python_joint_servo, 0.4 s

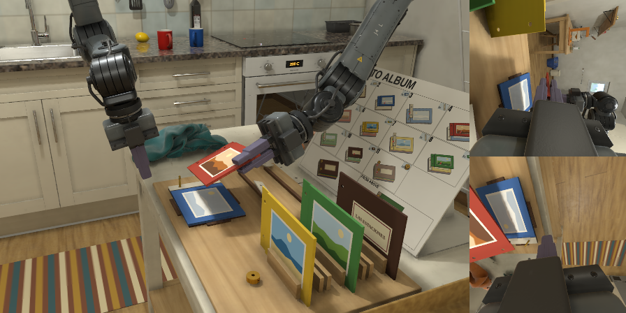R joints -15 -6 -23 105 11 -93 -9, 308 -39 907, -6 20 -98, 33 -92 -21, 0. L joints 27 61 -91 99 17 18 116, 375 159 952, 47 -81 -34, -7 -42 90, 9. Torso joints 612. Base. Camera 1111 114 1283, -92 4 -40, 4 100 1
right.servo_j([-0.264, -0.105, -0.404, 1.837, 0.192, -1.622, -0.161])
right.gripper.move(0.000)
left.servo_j([0.465, 1.062, -1.580, 1.735, 0.291, 0.320, 2.026])
left.gripper.move(0.009)
torso.move(0.612)
base.move(0.000, 0.000, 0.000)

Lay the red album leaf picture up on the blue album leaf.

right.servo_j([-0.264, -0.106, -0.404, 1.836, 0.192, -1.621, -0.161])
left.servo_j([0.312, 0.836, -1.504, 1.415, 0.525, 0.705, 2.073])
left.gripper.move(0.000)
